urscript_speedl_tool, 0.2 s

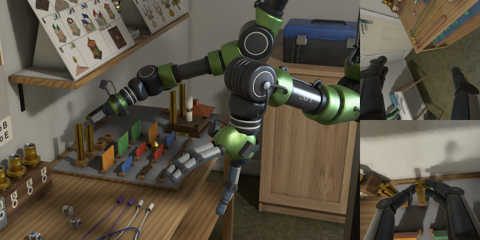R -288 651 1629, -78 58 25, 31 0 95, 13, tips 0 -14 145, 12 16 146, -12 16 146. L 33 518 931, -62 71 -33, 63 71 33, 126, tips 0 75 145, 12 -74 147, -12 -74 147. Base. Camera 790, 0 37 93, 100 0 0

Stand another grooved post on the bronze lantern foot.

speedl(in_tool([0.057, 0.000, -0.041, 0.00, 0.00, 0.00]), a=5) # right
rq_move(255) # right
set_thumb([0.000, 0.000, 0.000]) # right
set_index([0.000, 0.000, 0.000]) # right
set_middle([0.000, 0.000, 0.000]) # right
speedl(in_tool([0.000, 0.000, 0.000, 0.00, 0.00, 0.00]), a=5) # left
rq_move(0) # left
set_thumb([0.000, 0.000, 0.000]) # left
set_index([0.000, 0.000, 0.000]) # left
set_middle([0.000, 0.000, 0.000]) # left
set_base([0.000, 0.000, 0.00])
